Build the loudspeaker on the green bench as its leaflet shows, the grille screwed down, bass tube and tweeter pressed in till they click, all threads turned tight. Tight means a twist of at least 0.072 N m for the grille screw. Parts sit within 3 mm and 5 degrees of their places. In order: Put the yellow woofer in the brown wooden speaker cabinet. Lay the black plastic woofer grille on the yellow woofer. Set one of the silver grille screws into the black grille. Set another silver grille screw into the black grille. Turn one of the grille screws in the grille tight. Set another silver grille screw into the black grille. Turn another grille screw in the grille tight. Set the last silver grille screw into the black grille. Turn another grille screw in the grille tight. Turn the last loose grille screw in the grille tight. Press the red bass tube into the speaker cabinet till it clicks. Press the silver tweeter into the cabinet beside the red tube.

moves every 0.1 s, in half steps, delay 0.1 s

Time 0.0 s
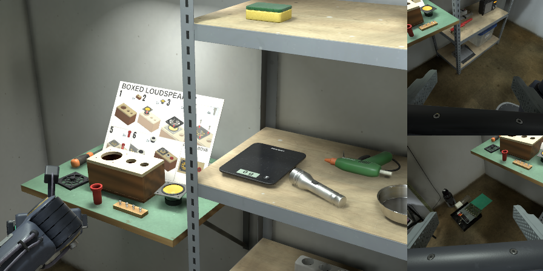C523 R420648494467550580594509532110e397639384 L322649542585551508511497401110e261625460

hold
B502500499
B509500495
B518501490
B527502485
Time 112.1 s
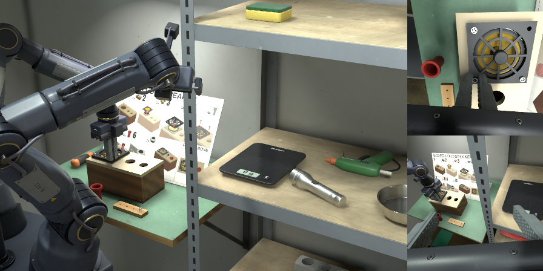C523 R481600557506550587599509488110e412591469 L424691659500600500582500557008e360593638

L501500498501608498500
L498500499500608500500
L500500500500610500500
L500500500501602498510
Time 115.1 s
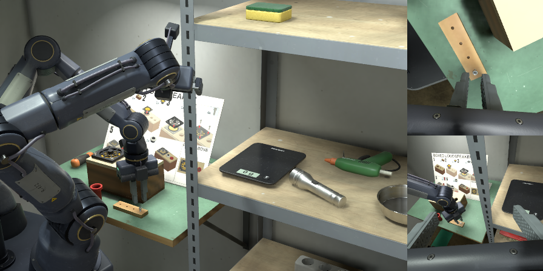C523 R481600557506550587599509488110e412591469 L449707621500600500590500544017e389600631

L497506501
L497514501
L497522501
L500526500
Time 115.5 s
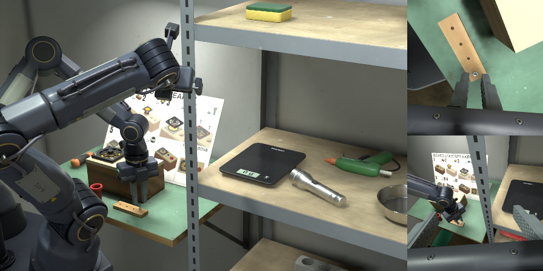C523 R481600557506550587599509488110e412591469 L449709621500600500590500544017e390601632

L498522499
L498514499
hold
L497502501
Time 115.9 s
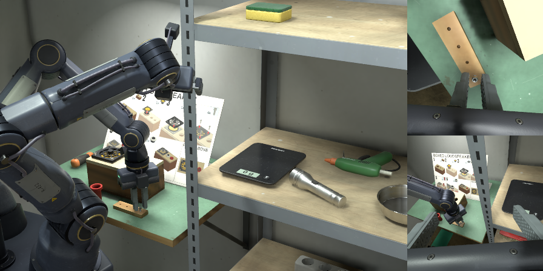C523 R481600557506550587599509488110e412591469 L449714621500600500590500544017e392603632

L497500501498500499483
hold
hold
hold
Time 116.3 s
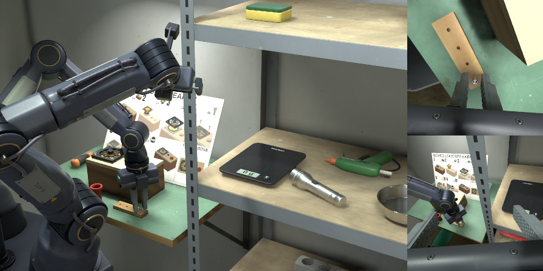C523 R481600557506550587599509488110e412591469 L449714621500600499590500544016e392603632

hold
hold
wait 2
L498488499
L498476499501498498500
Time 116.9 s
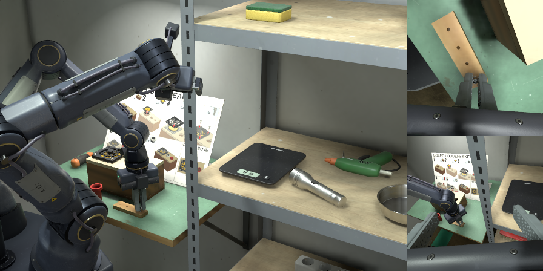C523 R481600557506550587599509488110e412591469 L449714621500600499590500544008e391603632

L496468505501492498500
L492466512500486500500
L489460519499478502500
L486450524500470500500
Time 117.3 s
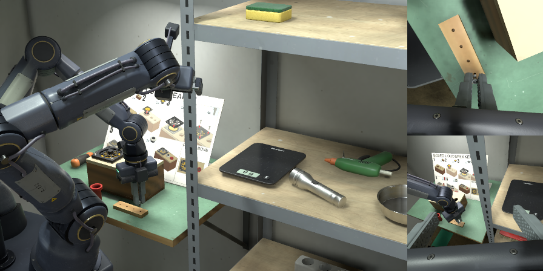C523 R481600557506550587599509488110e412591469 L448707623500600500586500550008e387598631

L484444530500464500500
L481444531500464500500
L480446533500464500500
L482444533500462500500
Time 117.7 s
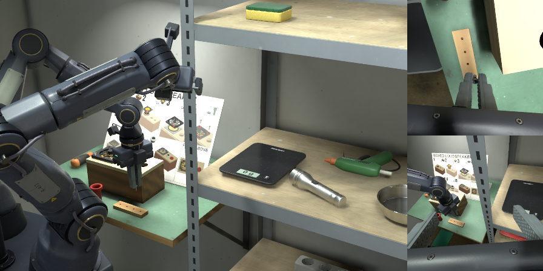C523 R481600557506550587599509488110e412591469 L445694630501600500568500574008e378592629

L482446533499464502500
L481446535499464502500
L479450539500462500500
L477454540500462500500
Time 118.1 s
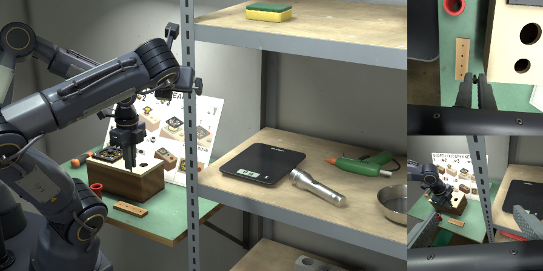C523 R481600557506550587599509488110e412591469 L441684637500600499548500588008e371588627

L476458542500464500500
L476466546502464501500
L473476551502464501500
L471484555500464500500
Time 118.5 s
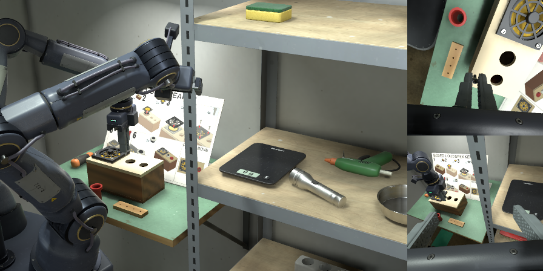C523 R481600557506550587599509488110e412591469 L436676647500600500522500598008e366586627

L470490559500464500500
L470496559500464500500
L470504559500462500500
L470512554500464500500
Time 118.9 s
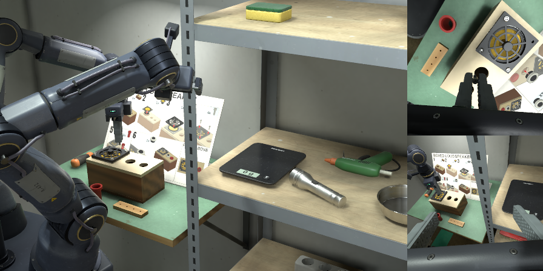C523 R481600557506550587599509488110e412591469 L430674660500600500494500600008e364587628

L471518552500464500500
L472522553500464500500
L472526553502462501500
L473530551502464501500
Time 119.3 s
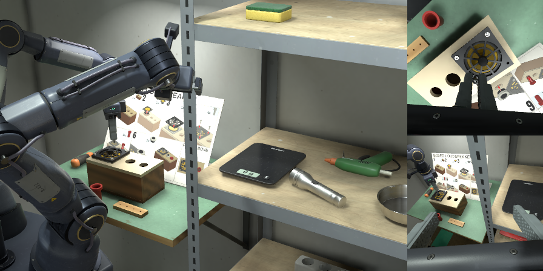C523 R481600557506550587599509488110e412591469 L424678671500600500467500594008e364589632

L476530546501468498500
L479526539501470498500
L485518526500478500500
L490510517500488500500
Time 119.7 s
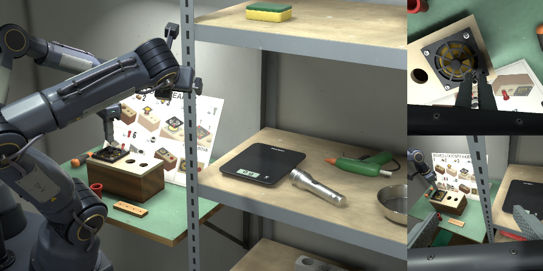C523 R481600558506550587599509488110e412591469 L419685681500600500445500583008e366592635

hold
L497500501500498500500
hold
hold
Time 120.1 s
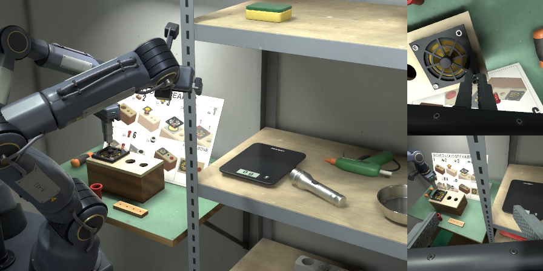C523 R481600557506550587599509488110e412591469 L418686683500600500442500581008e366593636

hold
hold
L499498497
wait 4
L498502499
L496506498
L496508498
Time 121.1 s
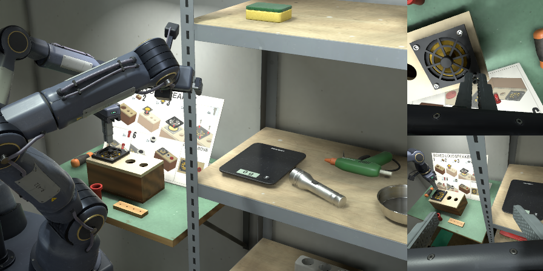C523 R481600557506550587599509488110e412591469 L419686682500600500442500581008e366593636

L498508499
L501508498
L499508497
L498508499
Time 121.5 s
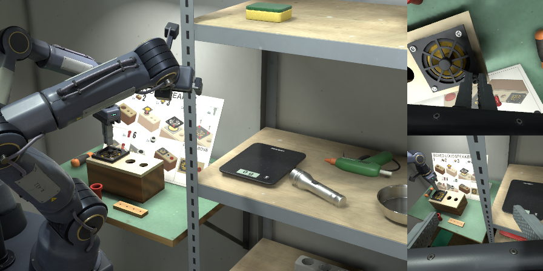C523 R481600557506550587599509488110e412591469 L419688682500600500442500581008e366593637

L498508499
L500508500
hold
L499500497
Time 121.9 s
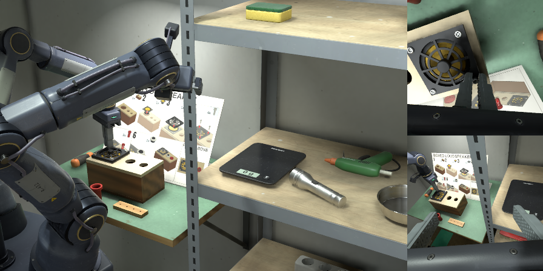C523 R481600557506550587599509488110e412591469 L419690682500600500442500581008e367594637

hold
hold
L498500499500546500500
L498500499500592500500
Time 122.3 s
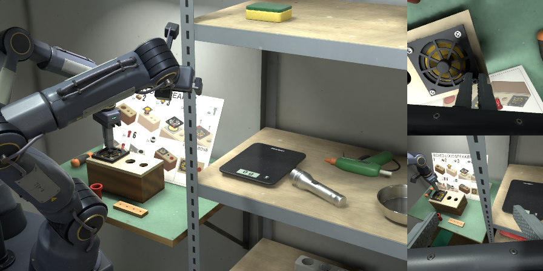C523 R481600557506550587599509488110e412591469 L419690682500600500453500588008e366594638

L498500499501610498500
L498500499501610498500
L500500500500612500500e476516522
L501500498502610501500
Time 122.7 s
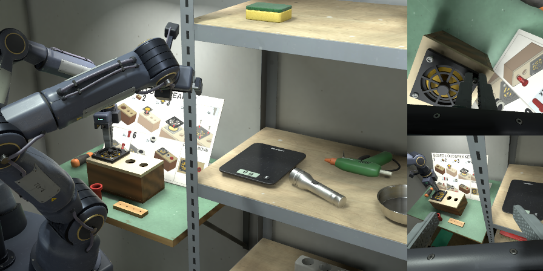C523 R481600558506550587599509488110e412591469 L419690683500600500533500594008e361597642

L501500498500612500500
L501500498500612500500
L499500497500612500500
L499500497500610500500
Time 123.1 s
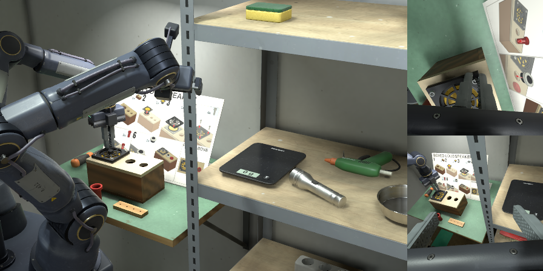C523 R481600558506550587599509488110e412591469 L419690683500600500592500539008e358600645

L499500497500612500500
L499500497500602500510
L499500497500560500506
L499500497500510500500
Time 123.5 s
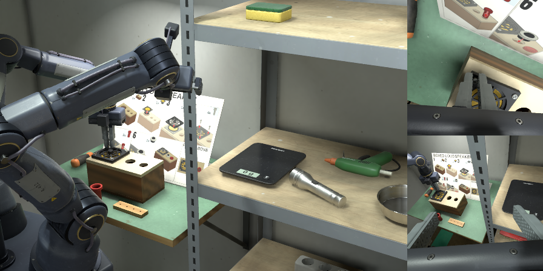C523 R481600557506550587599509488110e412591469 L419690683500600500596500472010e355603648

L499500497500456500500
L499498497501416498500
L498498499501396498500
L498498499498392499500
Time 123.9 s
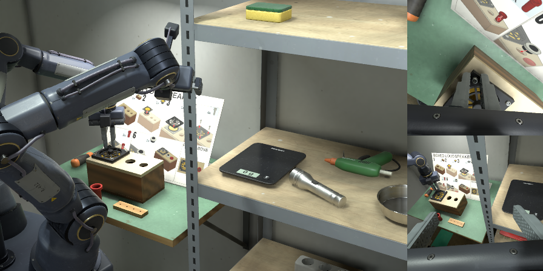C523 R481600557506550587599509488110e412591469 L419691683500600500597500523014e357600646

L498498499498388499500
L499498497500386500500
L499498497500388500500
L499498497500390500500
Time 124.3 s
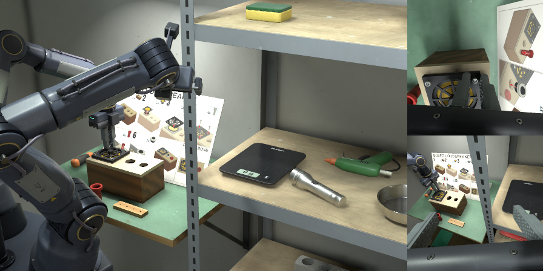C523 R481600557506550587599509488110e412591469 L419691683500600500548500587014e361597642

L498498499500388500500
L498500499500390500500
L498498499500390500500
L501498498498392499500
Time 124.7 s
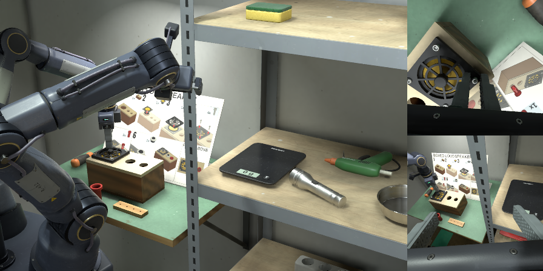C523 R481600558506550587599509488110e412591469 L419690683500600500468500595014e365595638

L501500498498388499500
L499500497500388500500
L497498496500390500500e516494485
L496498498500392500500
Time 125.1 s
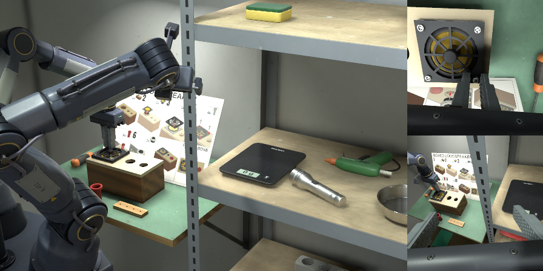C523 R481600557506550587599509488110e412591469 L419690682500600500405500531014e370593635

L498500499500388500500
L500500500500388500500
L499498497498392499500
L499500497498388499500
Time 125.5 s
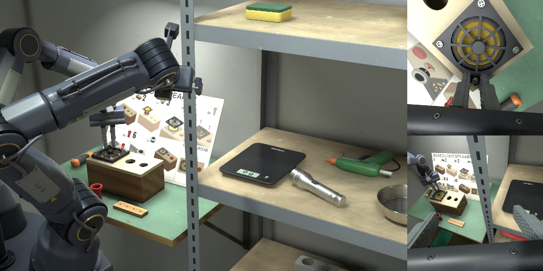C523 R481600557506550587599509488110e412591469 L419690682500600499414500450014e375592631

L498500499500390500500
L498500499500390500500
L497500496500390500500
L496500498500396500486
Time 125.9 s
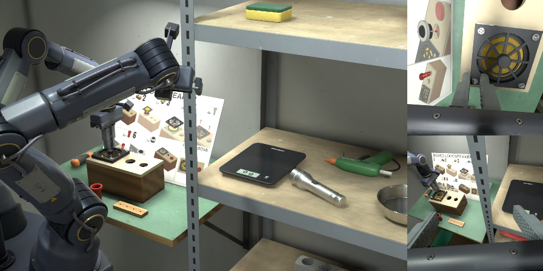C523 R481600557506550587599509488110e412591469 L419690682500600500470500405014e381592627

L498500499500440500500
L498500499500490500500
L499500497500544500500
L499500497500586500500
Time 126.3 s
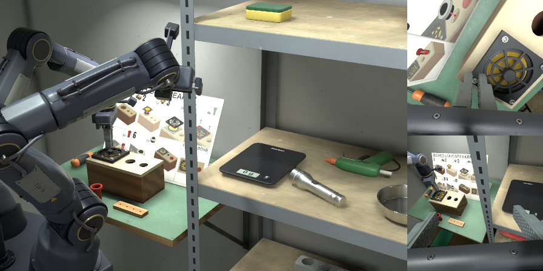C523 R481600557506550587599509488110e412591469 L419690682500600500482500402008e382592626

L499500497500604500500
L498500499500610500500
L498500499500610500500
L498498499501610498500
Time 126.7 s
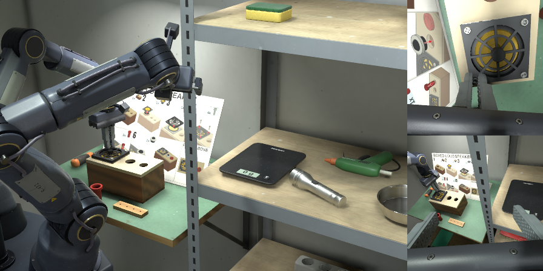C523 R481600557506550587599509488110e412591469 L419691682500600500411500454008e376592630

L499498497501610498500
L499498497500612500500
L499498497500610500500
L498498499500610500500
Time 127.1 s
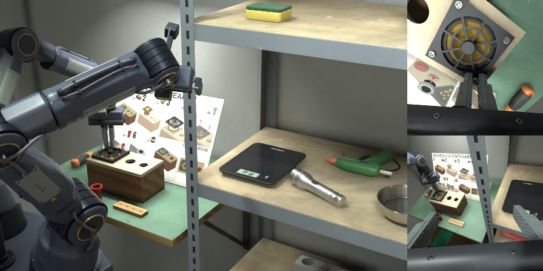C523 R481600558506550587599509488110e412591469 L419691682500600500403500524008e371593634

L498498499500612500500
L498498499501610498500
L498498499501608498500
L498498499500610500500
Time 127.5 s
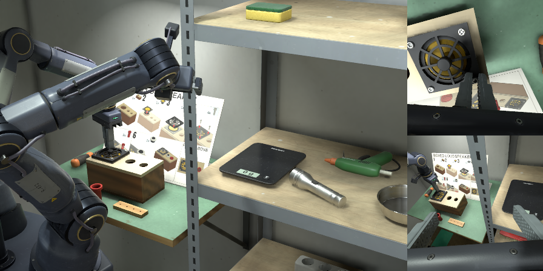C523 R481600558506550587599509488110e412591469 L419691682500600500453500588008e366595638

L498498499500610500500
L499498497501610498500
L499498497501610498500
L498498499500610500500
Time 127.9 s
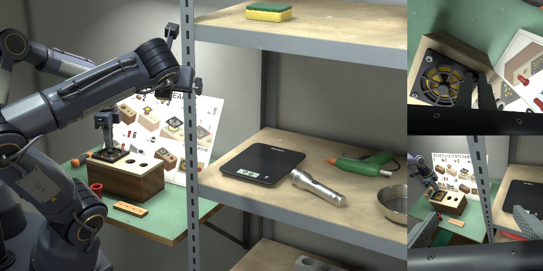C523 R481600558506550587599509488110e412591469 L419691682500600500542500591008e362597642

L498498499500612500500
L498498499501612498500
L498498499501610498500
L498498499501610498500
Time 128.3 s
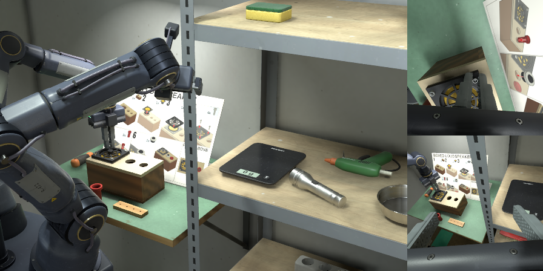C523 R481600558506550587599509488110e412591469 L419691682500600500596500529008e358600645

L498498499500612500500
L498498499500604500510
L498498499501560498506
L498498499501518498500
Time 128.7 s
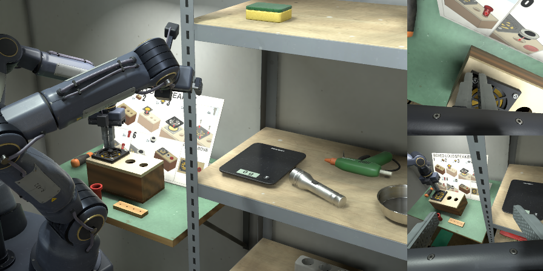C523 R481600557506550587599509488110e412591469 L419691682500600500596500472008e355602648

hold
L499498497500496500500
L501498498500498500500
hold
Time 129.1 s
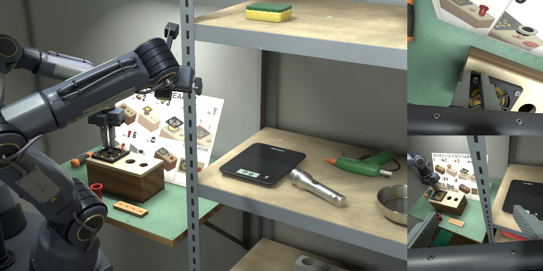C523 R481600558506550587599509488110e412591469 L419690682500600500596500472014e355602647

hold
hold
L499500497500456500500e501498498
L499500497500414500500
L498498499500396500500
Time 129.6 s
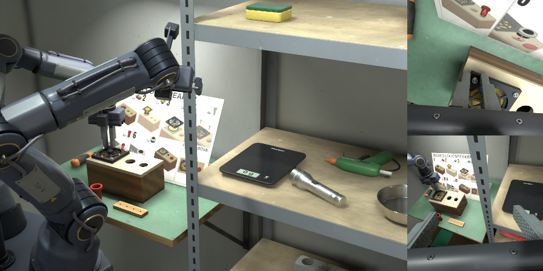C523 R481600558506550587599509488110e412591469 L419691682500600500600500494014e356602647

L499498497500392500500
L499498497500388500500
L498498499500390500500
L498498499500390500500
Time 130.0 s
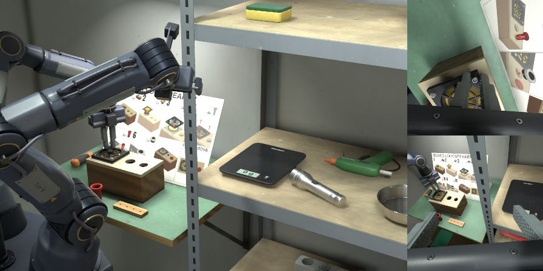C523 R481600558506550587599509488110e412591469 L419691682500600500573500569014e360598643

L498498499500390500500
L498498499500390500500
L498498499501390498500
L498500499500392500500
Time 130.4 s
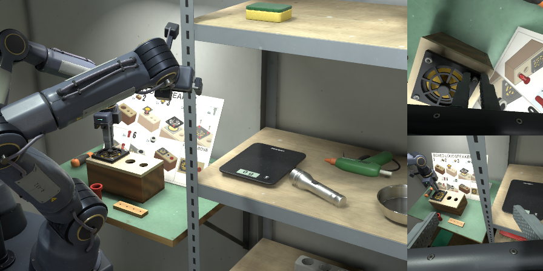C523 R481600557506550587599509488110e412591469 L419690683500600500499500600014e364596640

L499500497498388499500
L501498498500388500500
L498498499500390500500
L498498499500390500500
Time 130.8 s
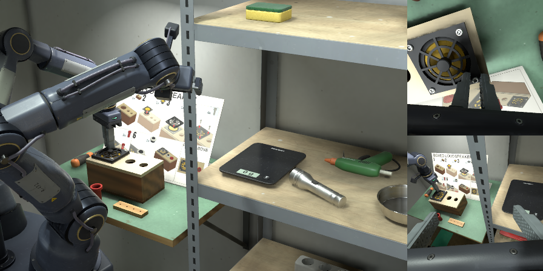C523 R481600558506550587599509488110e412591469 L419690682500600500425500566014e368594636

L496500498500388500500
L499500497500390500500
L499498497500388500500
L498498499500388500500
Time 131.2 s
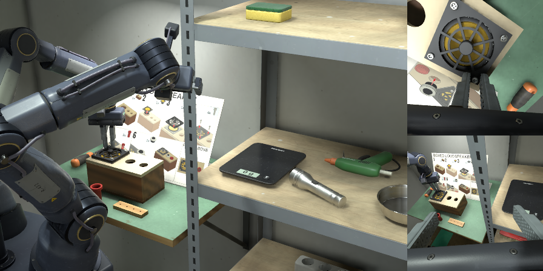C523 R481600557506550587599509488110e412591469 L419691682500600500401500489014e374592632

L498500499501388498500
L498500499501390498500
L499500497498390499500
L501500498498390499500
